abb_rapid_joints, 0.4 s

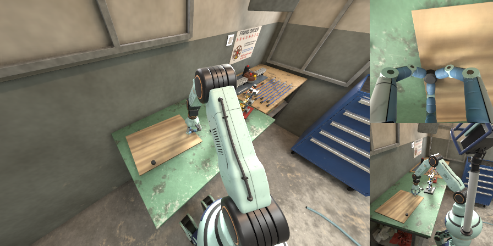R joints 24 41 94 7 37 -79, 463 -224 14, 0 0 -100, 65 76 0, 20, tips 0 -20 132, 15 8 132, -16 8 132. Torso joints 241. Base. Head -37 47. Camera 38 161 709, 55 -42 -73, -61 -80 0
MoveAbsJ [24.3,40.6,94.3,6.6,36.9,-78.9], vmax, fine, tool0;
g_MoveTo 20.4;
Set_thumb [0.0,-19.6,131.7];
Set_index [14.6,8.4,131.8];
Set_middle [-16.0,8.4,131.6];
Set_torso [241.2];
Set_base [0.0,0.0,0.0];
Set_head [-37.3,46.7];

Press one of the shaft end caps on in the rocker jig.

MoveAbsJ [26.5,34.5,93.4,6.2,43.9,-80.2], vmax, fine, tool0;
g_MoveTo 5.4;
Set_thumb [0.0,-16.1,129.9];
Set_index [8.8,5.3,128.4];
Set_middle [-9.7,5.3,128.0];
